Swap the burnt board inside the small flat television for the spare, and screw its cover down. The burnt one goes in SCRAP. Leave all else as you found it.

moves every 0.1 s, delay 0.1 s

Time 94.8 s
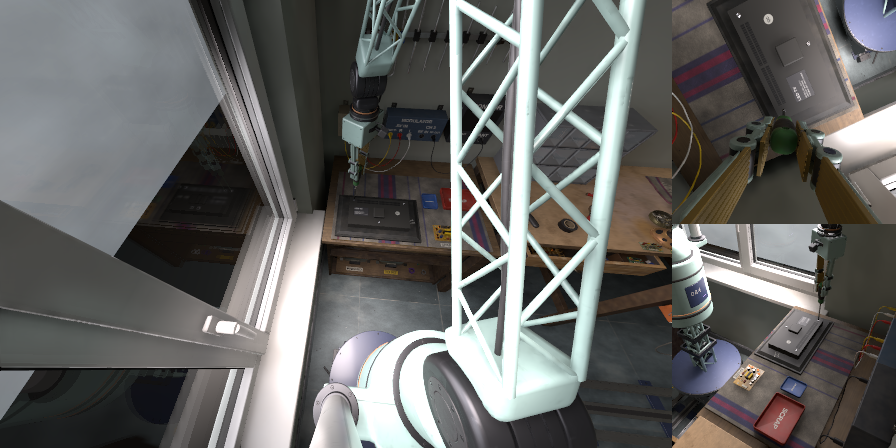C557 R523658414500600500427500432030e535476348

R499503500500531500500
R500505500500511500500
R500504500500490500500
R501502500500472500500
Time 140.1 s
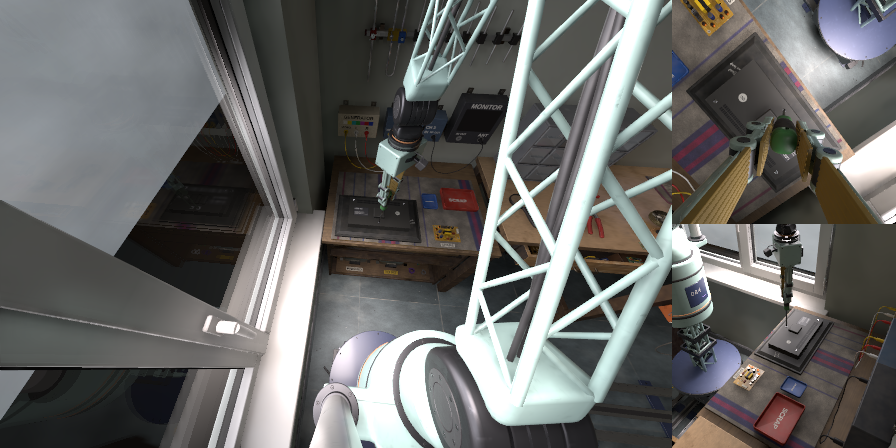C557 R548659383500600500433500425030e551466338

R500502501500458500500
R500503501500458500500
R500503500500458500500
R500503501500458500500
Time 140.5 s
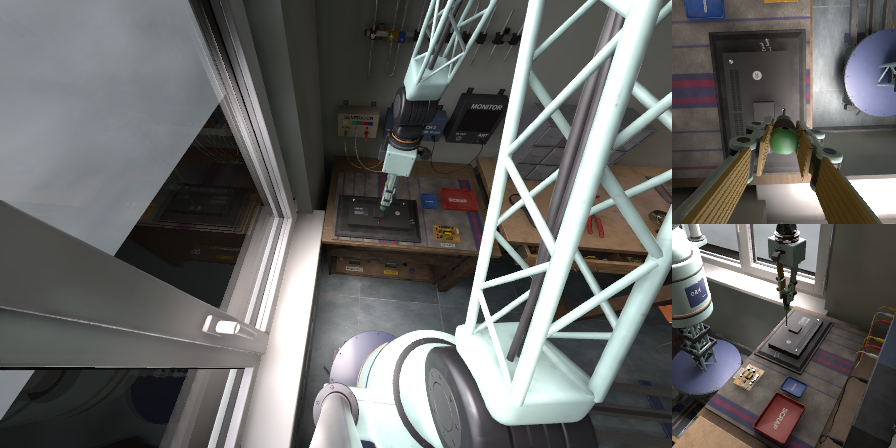C557 R549659384500600500489500401030e551466338

R500502501500458500500
R500502501501458500500
R500502500501458500500
R500502501501458500500
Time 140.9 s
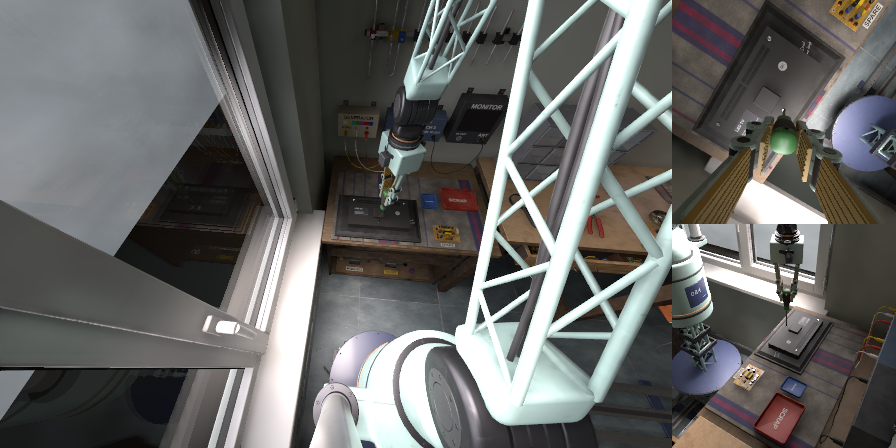C557 R548659384500600500549500413030e551466338

R499502501500458500500
R499502501500459500500
R499502500501459500500
R499502500501458500500
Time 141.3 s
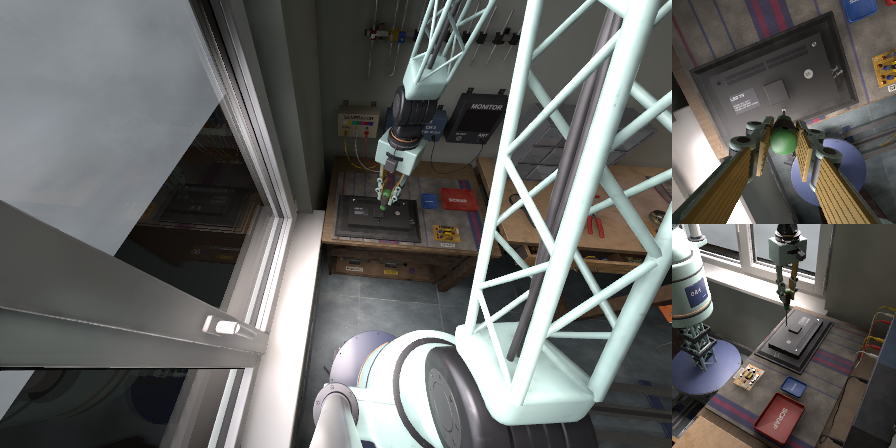C557 R548659384500600500590500456030e550466338

R499502501500458500500
R499502501500458500500
R500502500500458500500
R499503499500458500500
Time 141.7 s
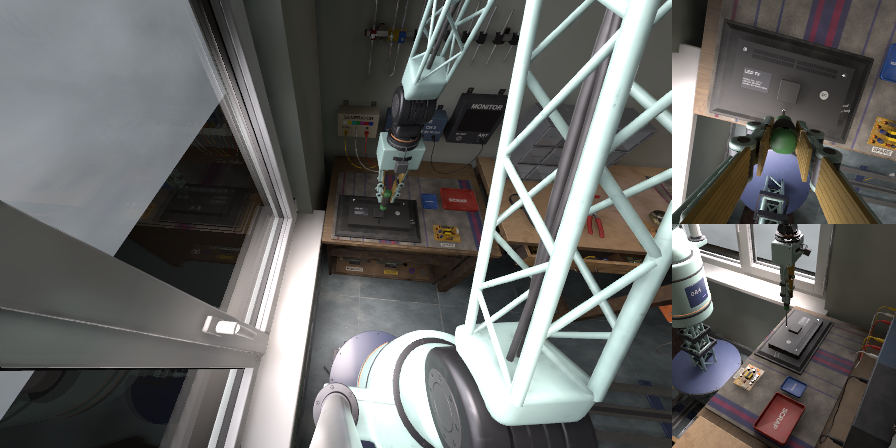C557 R548659384500600500599500517030e550466338

R499503500500458500500
R499503500500458500500
R500503499500458500500
R500503499500458500500
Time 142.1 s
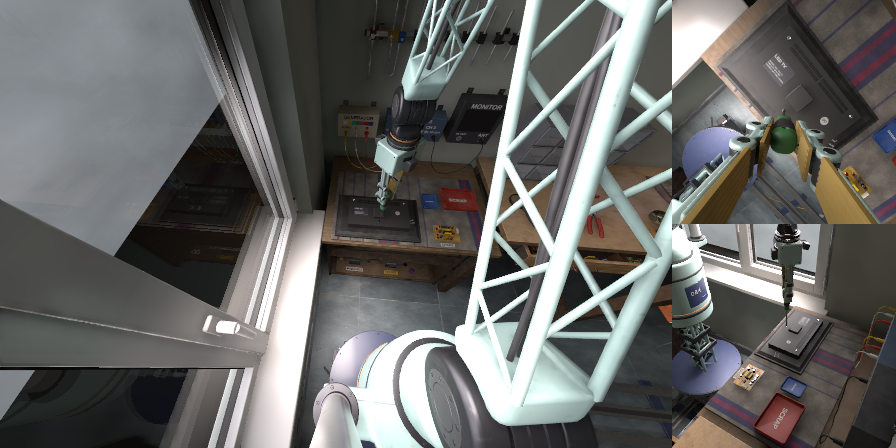C557 R548659384500600500576500565030e550466338

R500503499500458500500
R500503500500458500500
R500503499500458500500
R500503499500458500500
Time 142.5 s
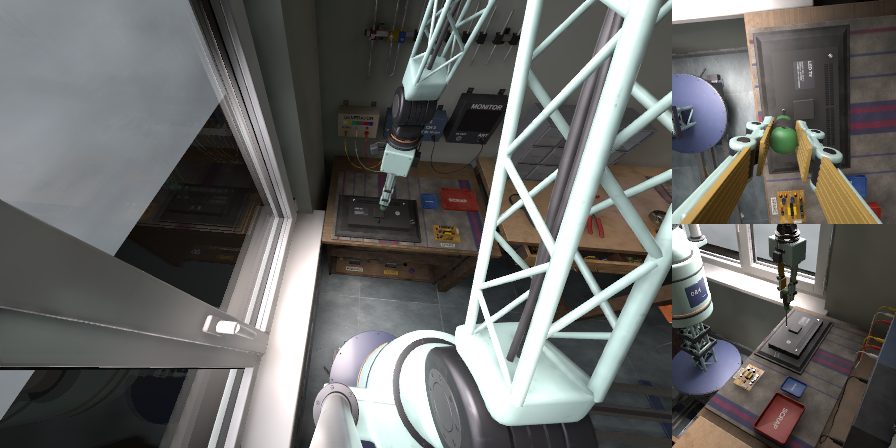C557 R548659384500600500516500599030e550466338

R500503499500458500500
R500503499500458500500
R500503499500461500500
R500503500500475500500
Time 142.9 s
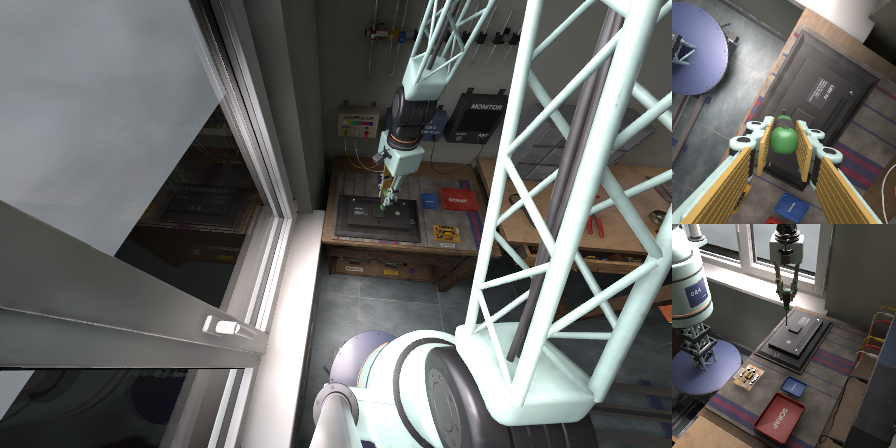C557 R548659383500600500457500590030e550466338

R500503500
hold
hold
R500499500
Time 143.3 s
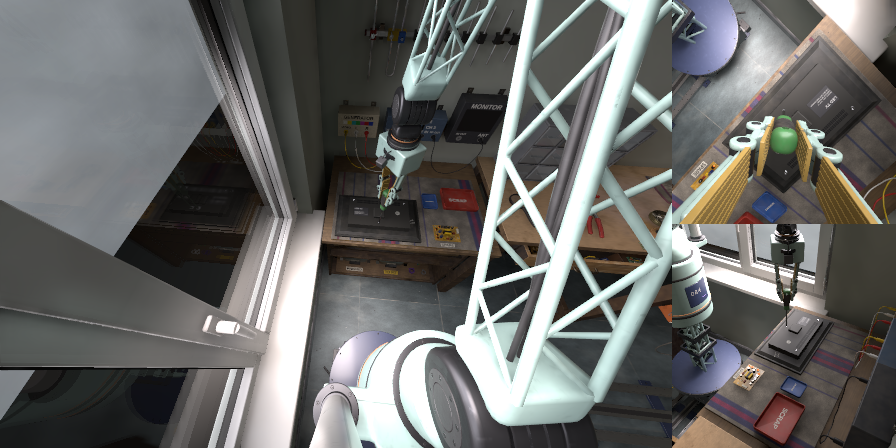C557 R548659383500600500450500587030e550466338

R500496500500502500500
R500495500500517500500
R499497500500533500500
R499499501500540500500
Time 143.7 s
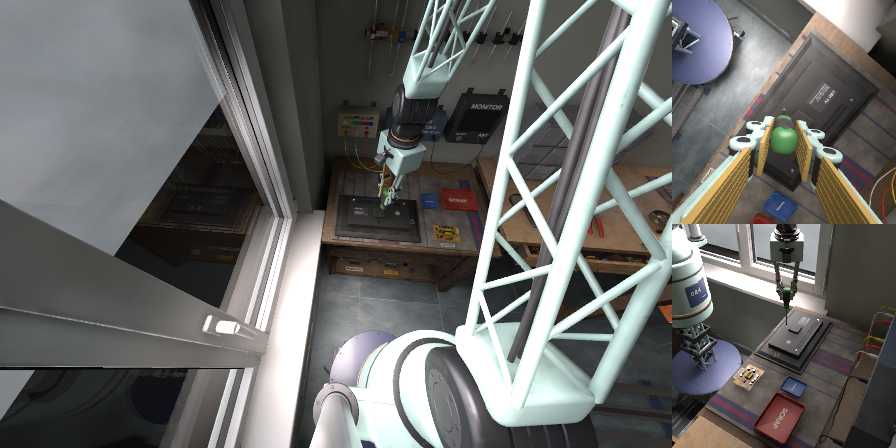C557 R548658383500600500474500596030e550465336

R500500501500541500500
R500500501500541500500
R500500501500541500500
R500500501500542500500
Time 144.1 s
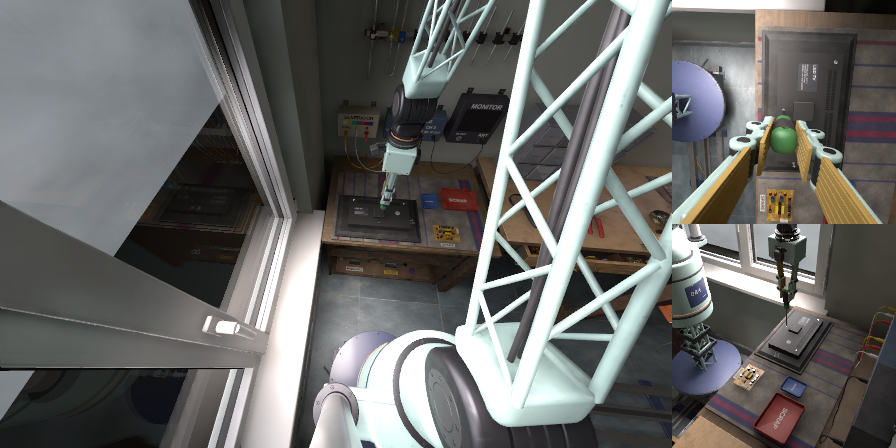C557 R548658384500600500535500594030e550465337

R501500501500542500500
R501500501500541500500
R500499500500541500500
R500499500500541500500
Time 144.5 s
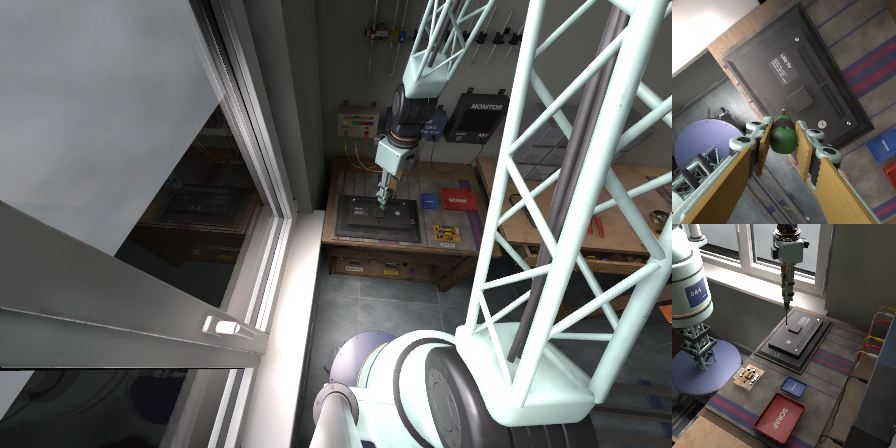C557 R548658384500600500583500556030e550465337

R501500500500541500500
R501500501500541500500
R501500501500541500500
R501500500500542500500
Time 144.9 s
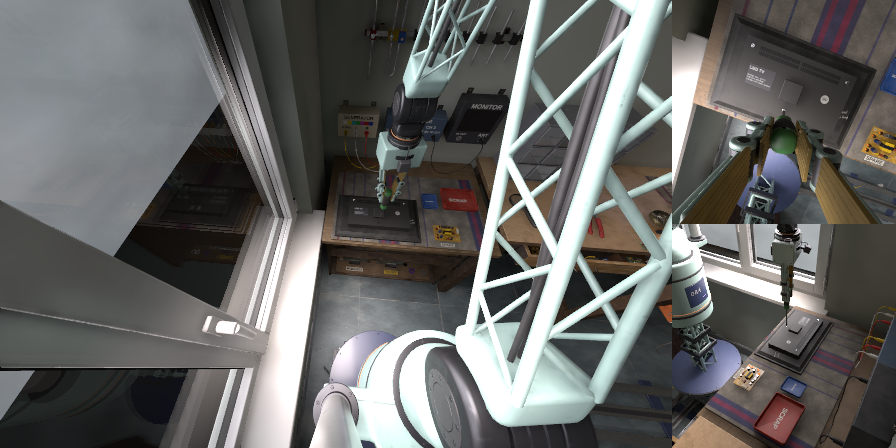C557 R548658384500600500600500497030e550465337

R501500500500542500500
R500499500500542500500
R500499500500541500500
R501500499500541500500
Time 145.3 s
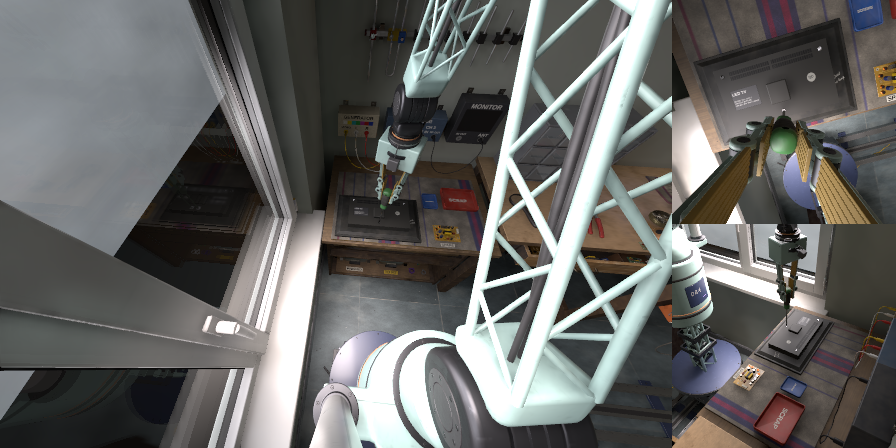C557 R548658384500600500583500445030e550465337

R501500499500541500500
R500500499500541500500
R500500500500542500500
R500500500500542500500
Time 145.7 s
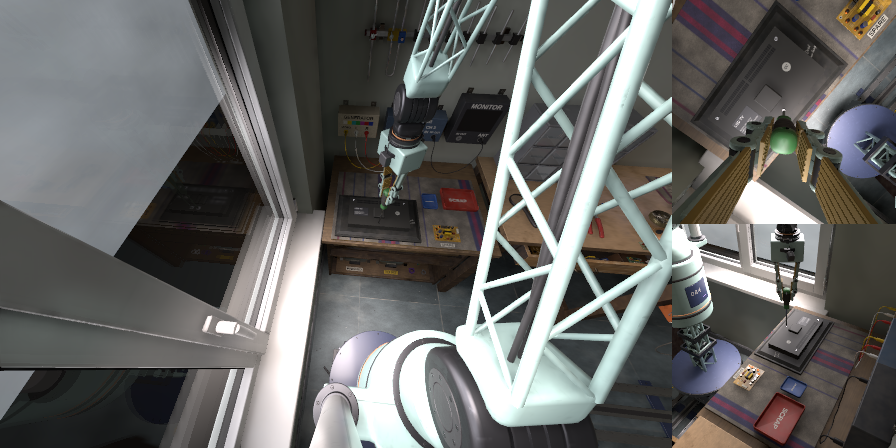C557 R549658384500600500528500404030e550465337

R500500499500541500500
R500499499500541500500
R500499499500541500500
R500500499500541500500
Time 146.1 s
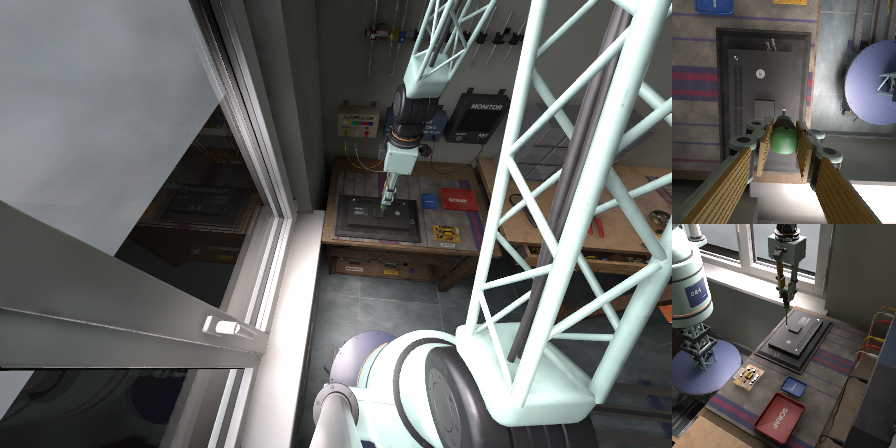C557 R548658383500600500467500406030e550465336

R500500499500542500500
R500500499500542500500
R500500499500541500500
R499502500500541500500
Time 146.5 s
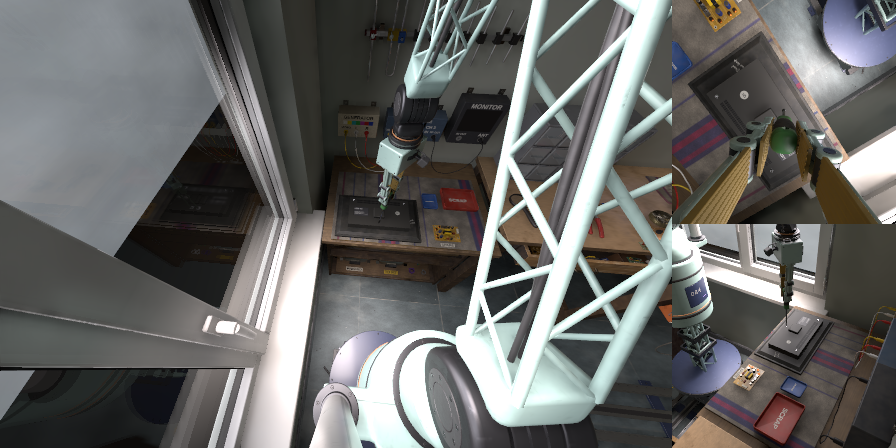C557 R548658383500600500418500443030e551465336

R499503500500531500500
R500505500500511500500
R500504500500490500500
R500503500500472500500
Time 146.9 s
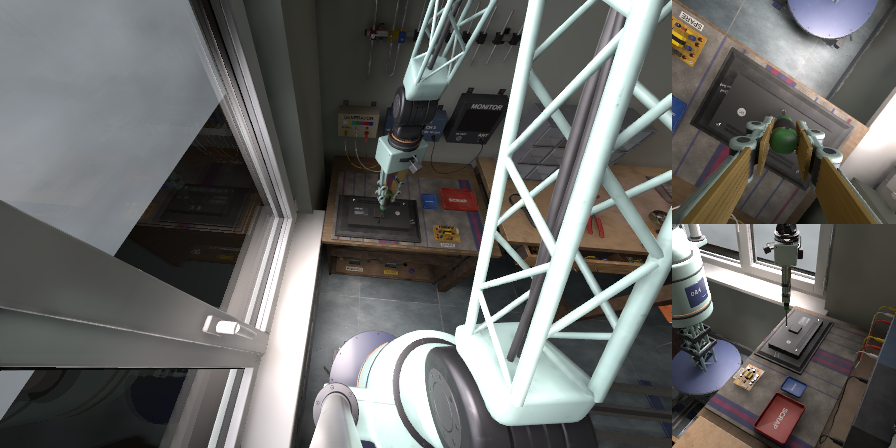C557 R548659383500600500407500464030e550466338

R501502500500461500500
R501502500500458500500
R501502500500458500500
R500502500500458500500
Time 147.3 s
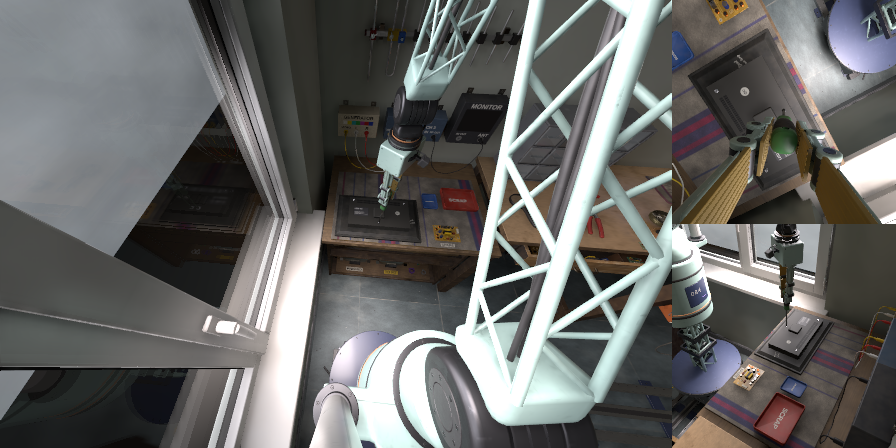C557 R549659383500600500446500416030e551466338

R500502501500458500500
R500502501500458500500
R500502501500458500500
R500502500501458500500
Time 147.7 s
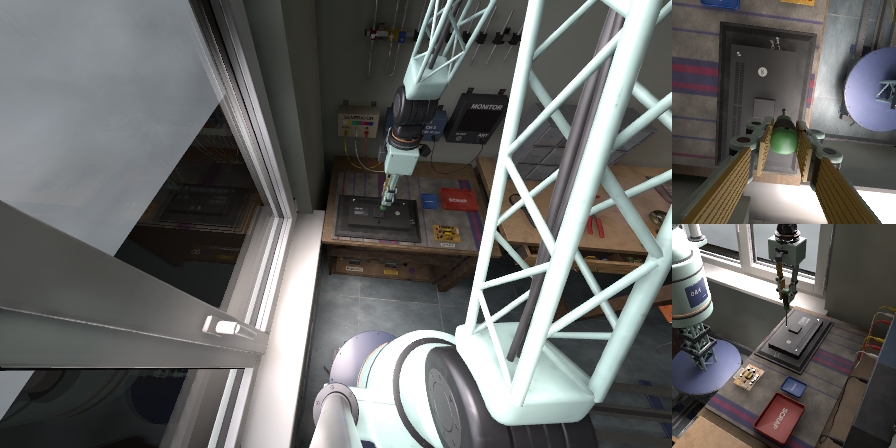C557 R549659384500600500504500400030e551466338

R500502501501458500500
R500502501500458500500
R500502501500458500500
R499502500501458500500
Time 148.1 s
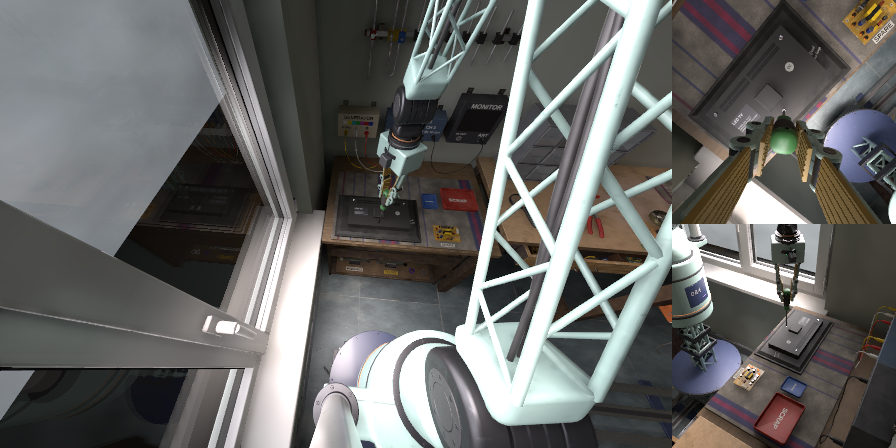C557 R549659384500600499561500421030e551466338

R499502500501458500500
R499502501500458500500
R499502501500458500500
R499502500500458500500
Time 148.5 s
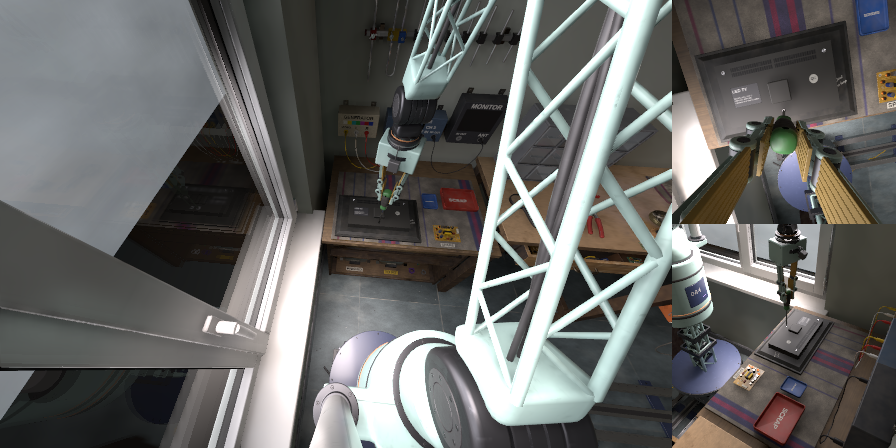C557 R548659384500600500593500464030e550466338

R499502500500458500500
R499502500500458500500
R500502500500458500500
R499502500500458500500
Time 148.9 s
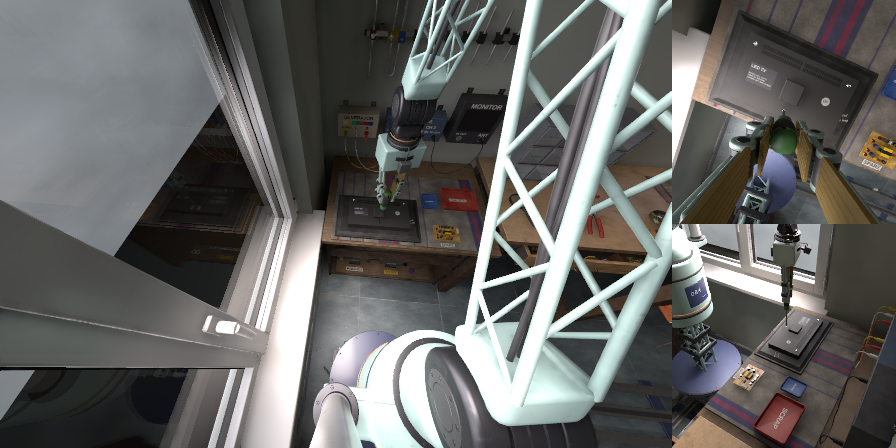C557 R548659384500600500595500532030e550466338

R499502500500458500500
R499502499500458500500
R500503499500458500500
R500503499500458500500
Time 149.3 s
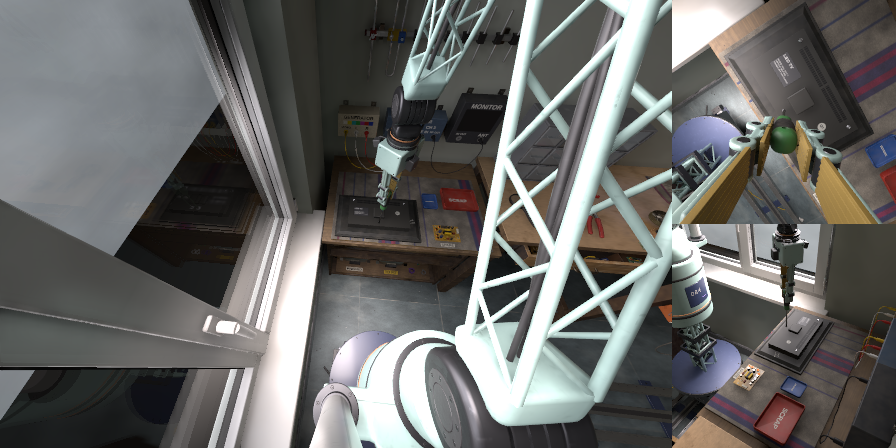C557 R548659384500600500558500581030e550466338

R500502499500458500500
R500502499500458500500
R500502499500458500500
R500502499500458500500
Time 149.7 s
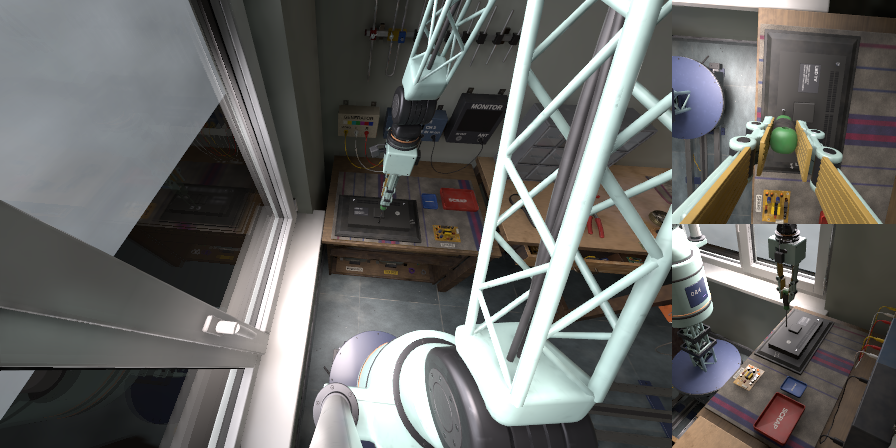C557 R548659384500600500500500600030e550466337

R500502499500459500500
R500502500500461500500
R500502500500475500500
hold
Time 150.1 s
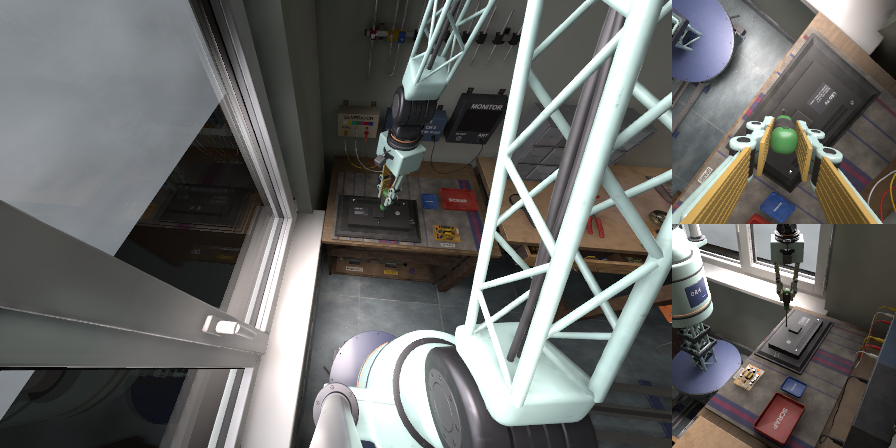C557 R548659384500600500452500587030e550466338

R500502499500498500500
hold
hold
R500499500
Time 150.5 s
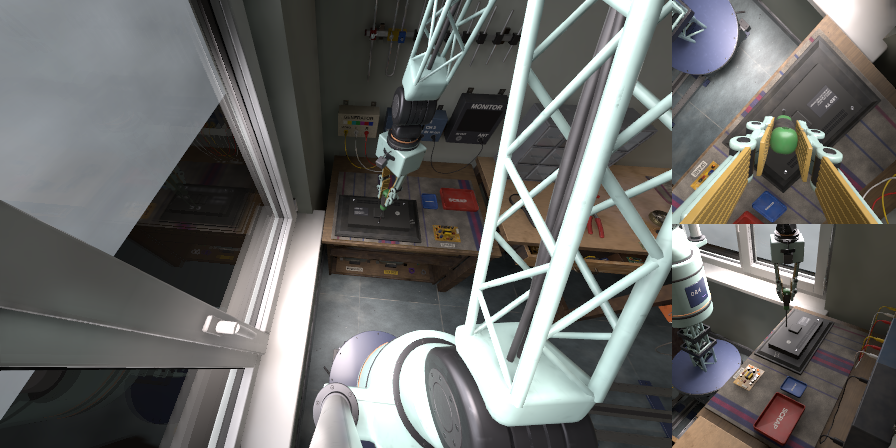C557 R548659383500600500450500587030e550466337

R500496500500503500500
R500495500500517500500
R499497500500533500500
R499500501500540500500
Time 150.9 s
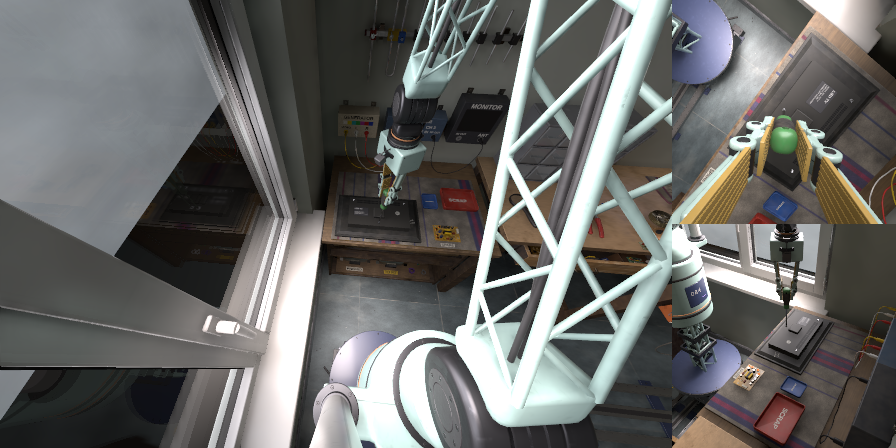C557 R548658383500600500474500597030e550465336

R500500501500541500500
R500499501500541500500
R500499501500541500500
R500500501500542500500
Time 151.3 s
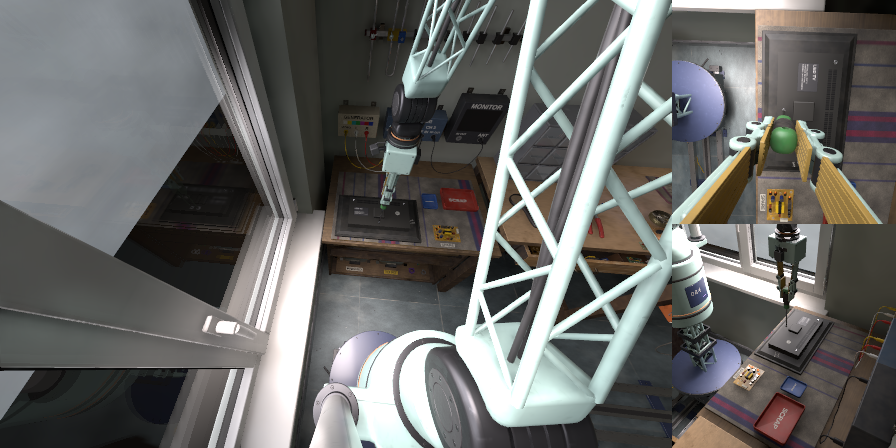C557 R548658384500600500535500594030e550465336

R501500501500542500500
R501500501500541500500
R500500501500541500500
R500500501500541500500
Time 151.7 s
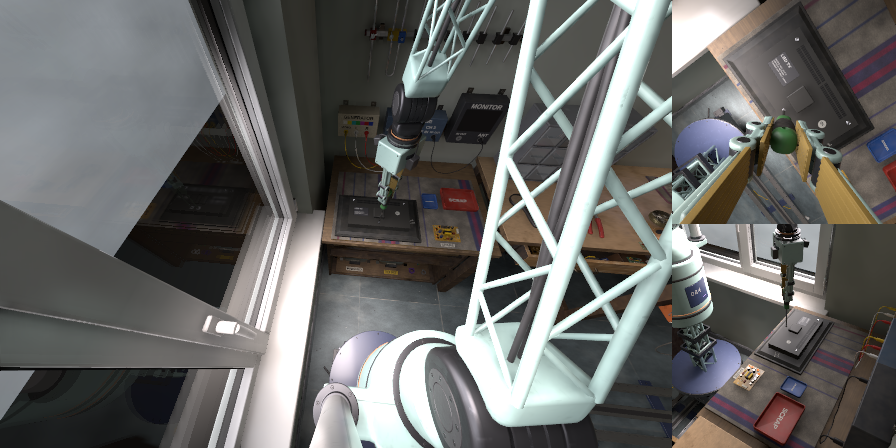C557 R548658384500600500583500556030e550465337

R501500500500542500500
R501500500500542500500
R501500500500541500500
R501499500500541500500
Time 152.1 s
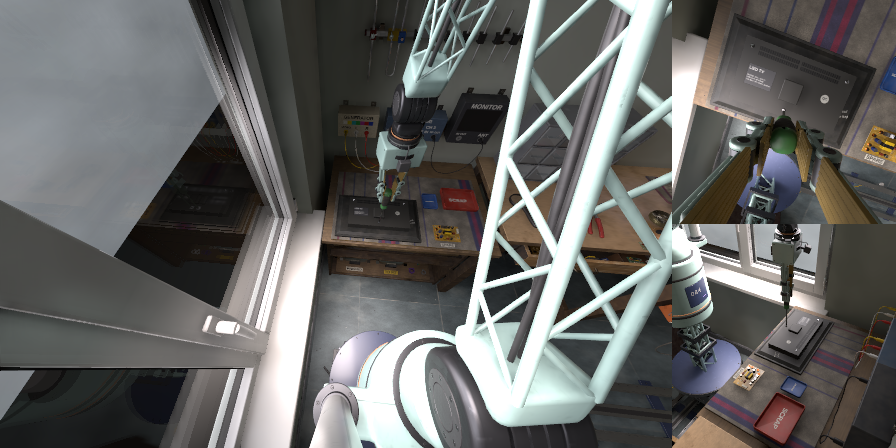C557 R548658384500600500600500497030e550465337

R501499500500541500500
R500500500500541500500
R500500500500541500500
R501500500500542500500
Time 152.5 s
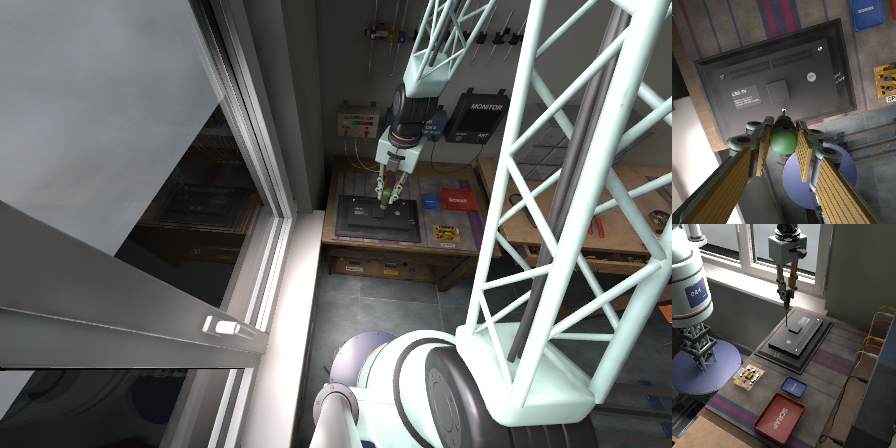C557 R548658384500600500579500439030e550465337

R501500499500542500500
R500500499500541500500
R500499499500541500500
R500499499500541500500
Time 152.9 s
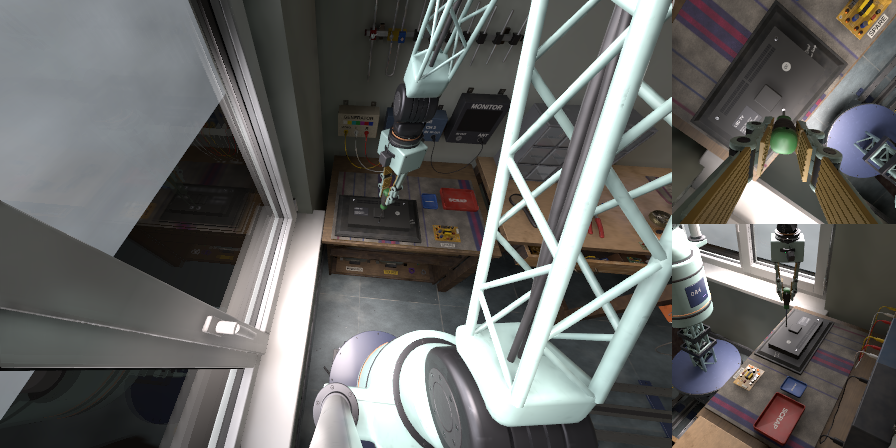C557 R548658384500600500529500404030e551465337

R501500500500542500500
R500500500500542500500
R500500499500541500500
R500500499500541500500
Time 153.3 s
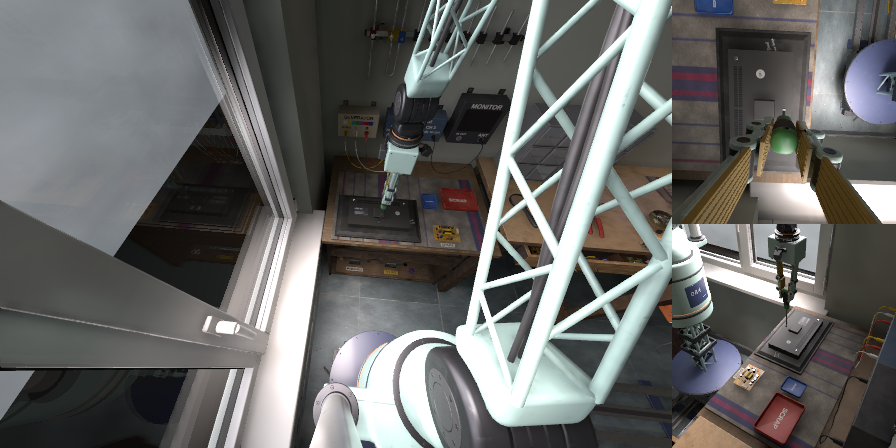C557 R549658384500600500467500406030e551465336

R500500499500541500500
R499500499500542500500
R499500499500541500500
R499501499500541500500
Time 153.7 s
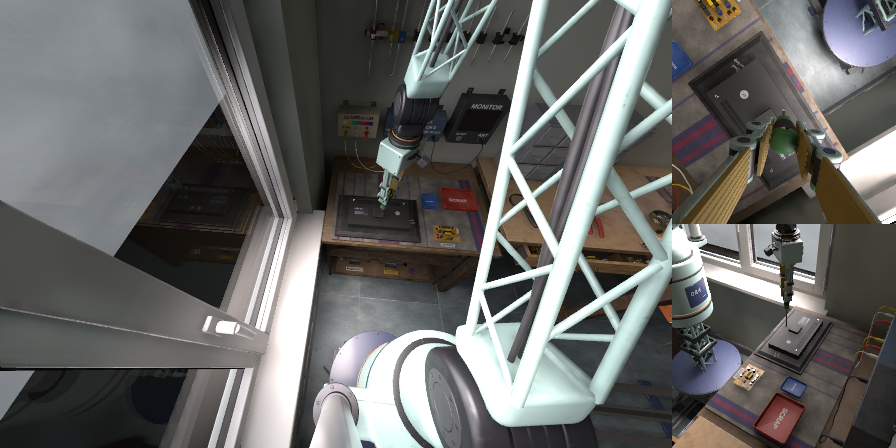C557 R548658383500600500423500437030e551465336

R500503500500531500500
R500505500500512500500
R500505500500490500500
R500502500500472500500
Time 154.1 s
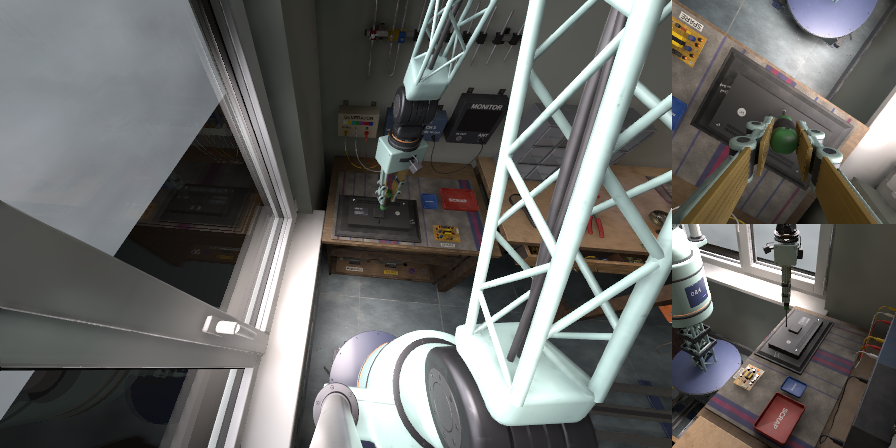C557 R548659383500600500408500460030e550466337

R501502500500462500500
R501502500500458500500
R501502500500458500500
R500502501500458500500
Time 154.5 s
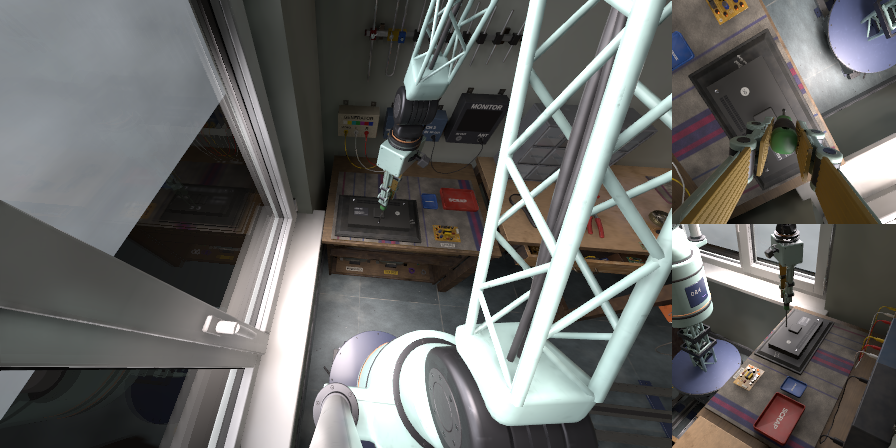C557 R549659383500600500445500416030e551466337

R500502501500458499500
R500502501500458500500
R500502500501458500500
R500502501500458500500
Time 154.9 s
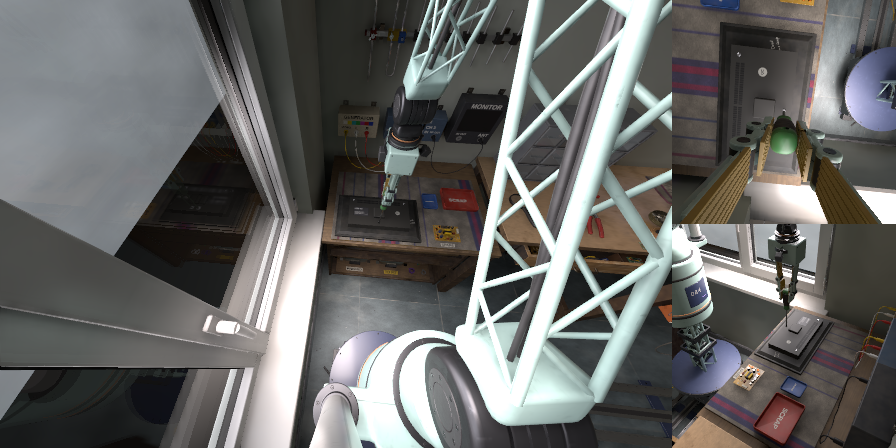C557 R548659384500600500504500400030e550466337

R500502501500458500500
R500502501500458500500
R500502500501458500500
R499502501501458500500
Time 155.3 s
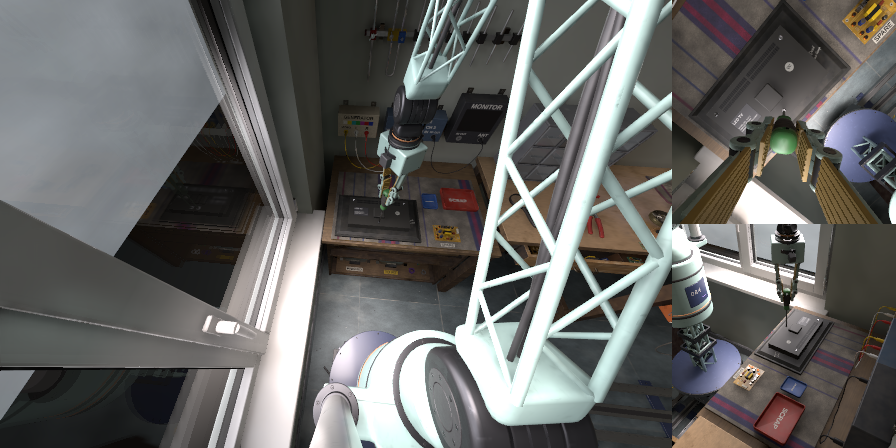C557 R548659384500600500561500421030e551466338

R499502501500458500500
R499502501500459500500
R499502500500458500500
R499502500500458500500
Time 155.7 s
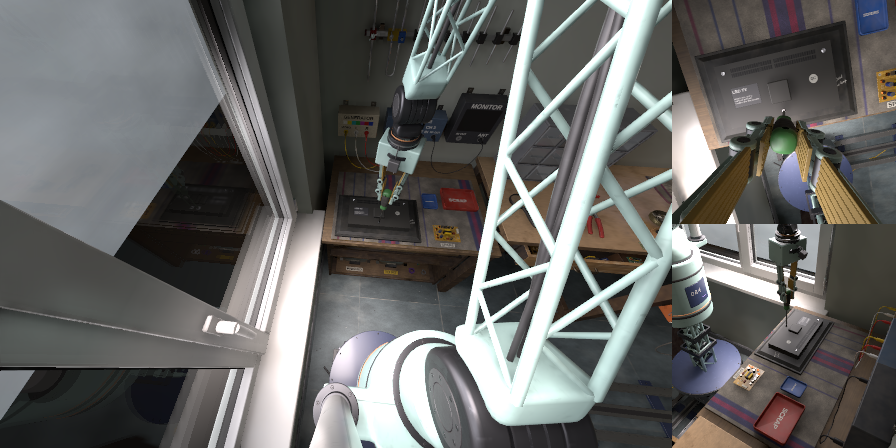C557 R548659384500600500596500471030e550466338

R499502500500458500500
R499502500500458500500
R500502500500458500500
R500503500500458500500
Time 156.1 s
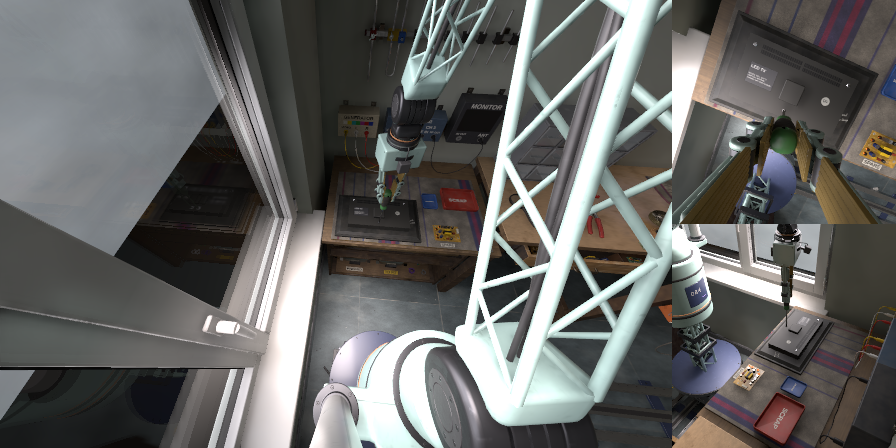C557 R548659384500600500595500532030e550466338

R500503499500458500500
R499503499500458500500
R499503499500458500500
R500502499500458500500
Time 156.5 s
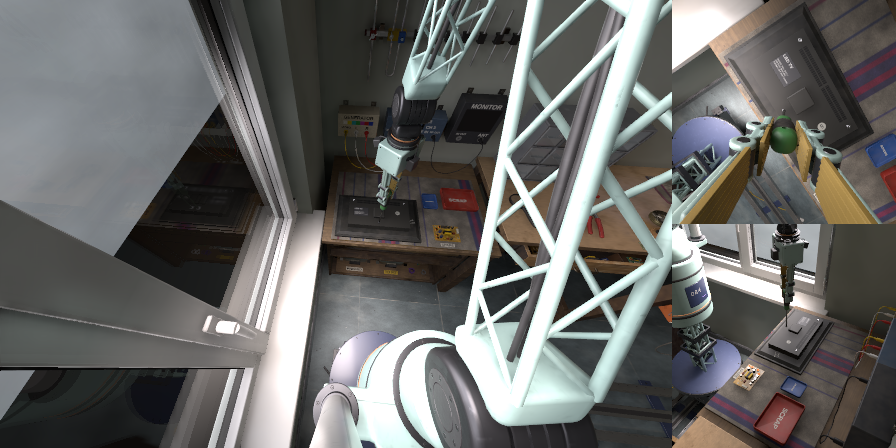C557 R548659384500600500559500581030e550466337

R500502499500458500500
R500503500500458500500
R500502499500458499500
R500502499500458499500
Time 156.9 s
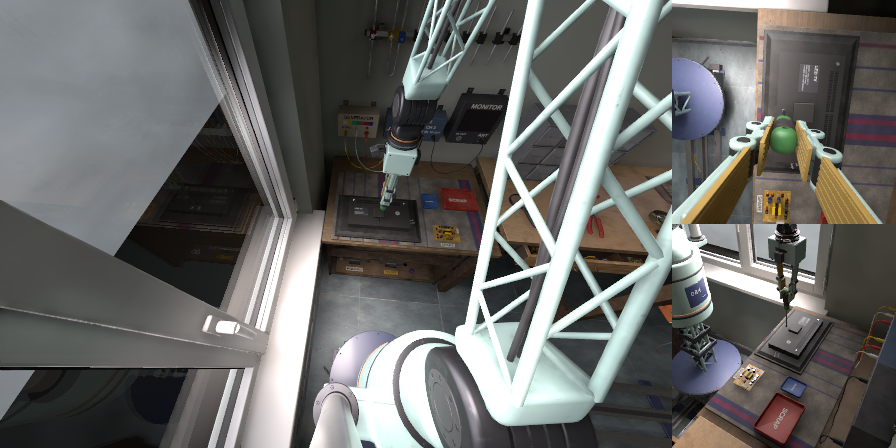C557 R548659384500600500501500600030e550466337

R500502499500458500500
R500502500500460500500
R500502500500475500500
R500502500500491500500
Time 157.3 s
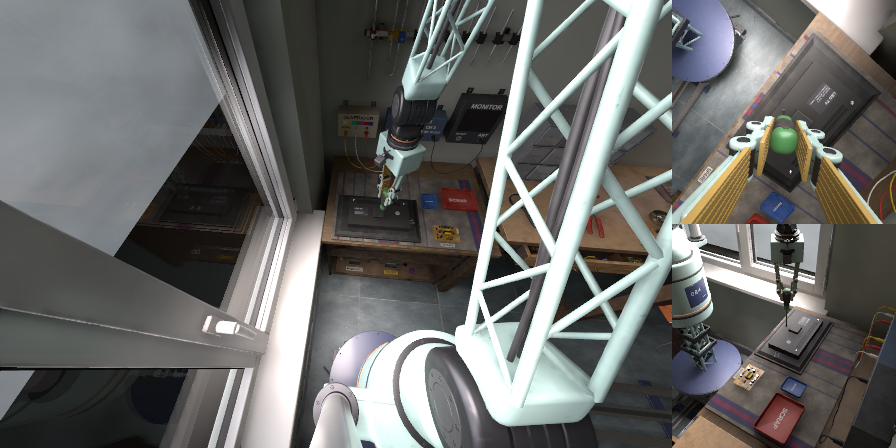C557 R548659383500600500451500587030e550466337

hold
hold
R500499500
R500496500500502500500
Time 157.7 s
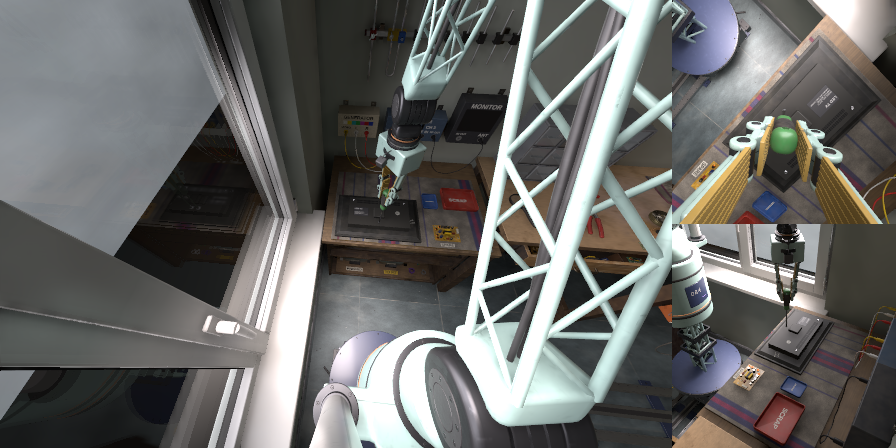C557 R548659383500600500450500587030e550466337

R500495500500517500500
R499497500500533500500
R499499501500541500500
R500500501500541500500
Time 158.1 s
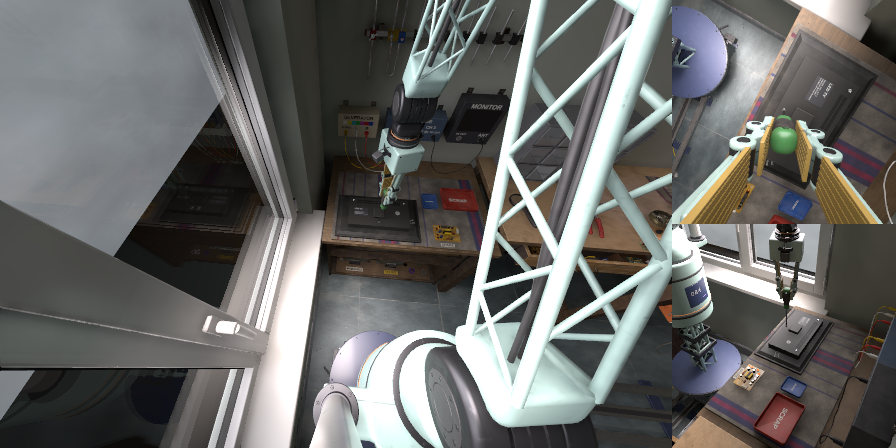C557 R547657383500600500489500599030e550465336

R500500501500541500500
R500500501500541500500
R500500501500542500500
R501500501500542500500
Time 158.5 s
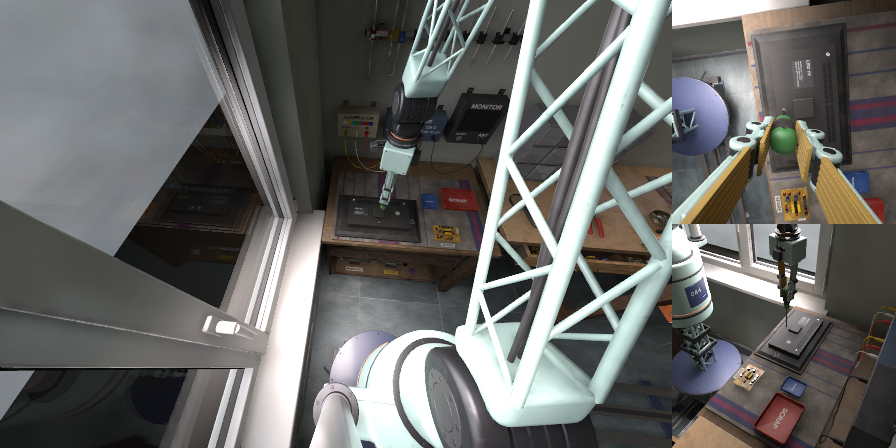C557 R548658384500600500549500587030e550465336

R501500501500541500500
R500499500500541500500
R500499500500542500500
R501500500500541500500
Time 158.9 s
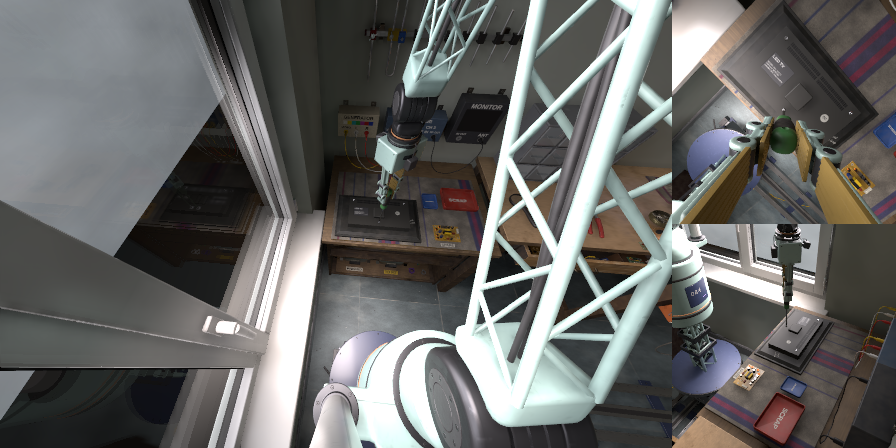C557 R548657384500600500591500542030e550465336

R501500501500541500500
R501500501500541500500
R501500500500542500500
R501500500500542500500
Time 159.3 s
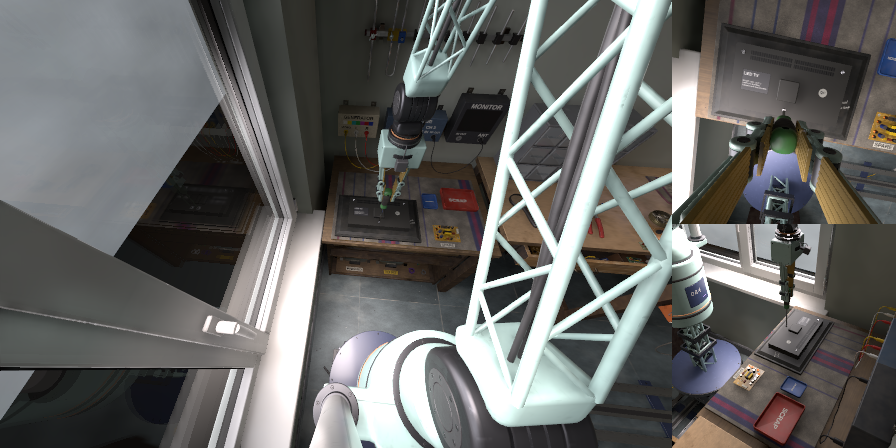C557 R548658384500600500598500481030e550465337

R500500500500541500500
R500499500500541500500
R501500499500541500500
R501500499500542500500
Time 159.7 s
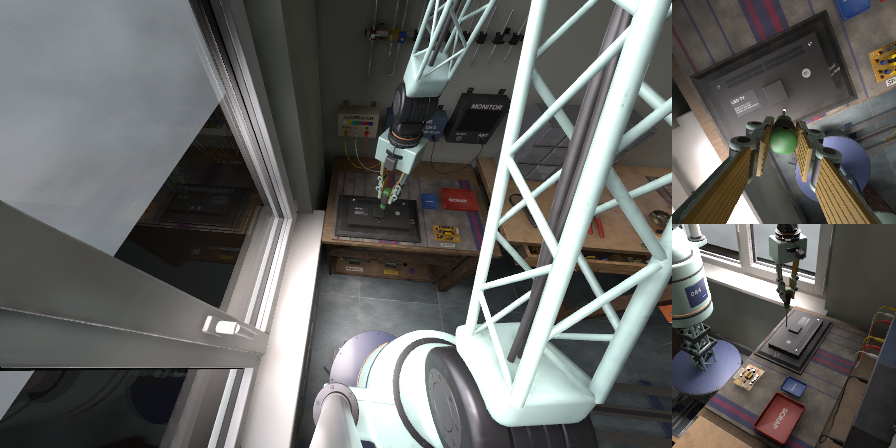C557 R548658384500600500569500427030e551465337

R500500499500541500500
R500499499500541500500
R500499499500541500500
R500500500500542500500
